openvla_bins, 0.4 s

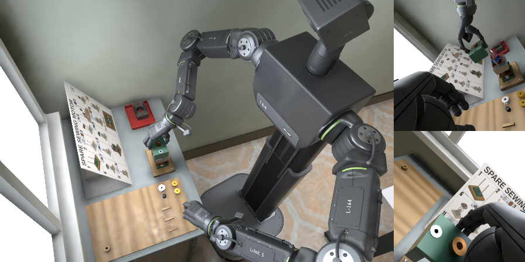R -147 50 1146, -8 55 83, -93 25 -26, 51, tips 13 9 105, 20 72 105, 5 72 105, -9 35 47, -18 35 42. L -13 268 980, -28 35 89, 66 74 -8, 19, tips 13 -23 105, 20 -55 106, 6 -55 105, -8 -34 55, -18 -33 50. Base. Camera 1220, 8 -55 -83

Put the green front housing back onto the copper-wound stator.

126 117 153 127 127 127 114 128 128 128 128 128 128 128 128 128 128 128 128 128 128 128 128 128 128 128 128 128 63 128 128 128 128 128 128 128 128 128 128 128 128 128 128 128 128 128 128
